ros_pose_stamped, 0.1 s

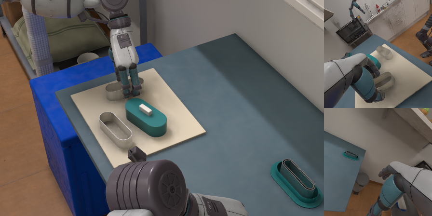R 718 -186 254, 0 0 -100, 100 0 0, 119, tips 21 -14 152, 30 130 154, 6 130 155. L 650 516 46, -1 0 -100, -20 98 0, 53, tips 21 -21 154, 29 -95 155, 6 -95 154. Base. Camera 544 -624 1025, 14 71 -69, 98 -19 0
right_pose: {position: {x: 0.7182, y: -0.1859, z: 0.2538}, orientation: {x: 0.707, y: 0.707, z: 0.000, w: 0.000}}
right_gripper: {position: 0.1190}
right_thumb: {thumb_x: 0.0213, thumb_y: -0.0136, thumb_z: 0.1519}
right_index: {index_x: 0.0300, index_y: 0.1296, index_z: 0.1536}
right_middle: {middle_x: 0.0057, middle_y: 0.1302, middle_z: 0.1545}
left_pose: {position: {x: 0.6497, y: 0.5164, z: 0.0459}, orientation: {x: 0.102, y: -0.995, z: 0.001, w: 0.003}}
left_gripper: {position: 0.0535}
left_thumb: {thumb_x: 0.0211, thumb_y: -0.0208, thumb_z: 0.1537}
left_index: {index_x: 0.0295, index_y: -0.0947, index_z: 0.1547}
left_middle: {middle_x: 0.0057, middle_y: -0.0946, middle_z: 0.1545}
base: {forward: 0.0000, left: 0.0000, turn_left: 0.000}

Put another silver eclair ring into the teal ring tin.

right_pose: {position: {x: 0.7181, y: -0.1860, z: 0.2538}, orientation: {x: 0.707, y: 0.707, z: 0.000, w: 0.000}}
left_pose: {position: {x: 0.6496, y: 0.5161, z: 0.0439}, orientation: {x: 0.102, y: -0.995, z: -0.002, w: -0.002}}
left_gripper: {position: 0.0530}
left_thumb: {thumb_x: 0.0211, thumb_y: -0.0209, thumb_z: 0.1537}
left_middle: {middle_x: 0.0057, middle_y: -0.0947, middle_z: 0.1544}
base: {forward: 0.0000, left: 0.0001, turn_left: 0.000}
